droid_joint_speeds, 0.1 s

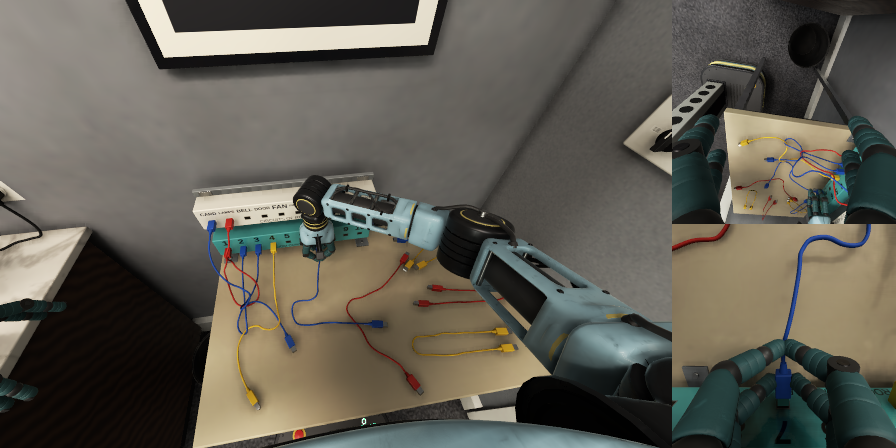R joints 63 12 -80 69 62 -83 -34, 515 -29 859, 3 0 -100, 1 100 0, 0, tips 19 -5 131, 19 5 131, -19 12 131, -19 -13 131. L joints 95 114 -95 120 103 -86 -165, 303 440 1021, 5 -26 -96, 99 16 1, 112, tips 18 66 131, 19 -66 131, -19 -66 131, -19 66 131. Torso joints 754. Base. Camera 129 -11 1449, 62 -11 -77, -17 -99 0

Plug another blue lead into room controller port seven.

[0.01, -0.05, 0.01, -0.11, 0.00, 0.02, -0.05, 1.00, 0.000, 0.000, 0.000, 0.000, 0.000, 0.000, 0.000, 0.000, 0.000, 0.000, 0.000, 0.000, 0.00, 0.00, 0.00, 0.00, 0.00, 0.00, 0.00, 0.00, 0.000, 0.000, 0.000, 0.000, 0.000, 0.000, 0.000, 0.000, 0.000, 0.000, 0.000, 0.000, 0.000, 0.000, 0.000, 0.00]
